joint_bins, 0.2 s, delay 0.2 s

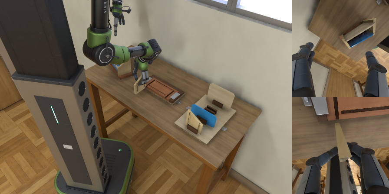R joints 34 -20 94 34 -89 88, 248 -275 89, -26 5 -96, -51 -85 9, 6, tips 0 -11 143, 12 12 145, -12 12 145. L joints -29 46 34 20 -115 31, 561 -79 254, 0 0 -100, -100 0 0, 126, tips 0 75 145, 12 -74 147, -12 -74 147. Torso joints 816. Base. Camera -771 -526 968, 71 15 -69, 19 -98 -1

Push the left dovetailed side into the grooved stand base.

129 131 124 128 128 127 0 128 128 128 128 128 128 128 128 128 128 128 128 128 128 128 255 128 128 128 128 128 128 128 128 128 128 128 128 128
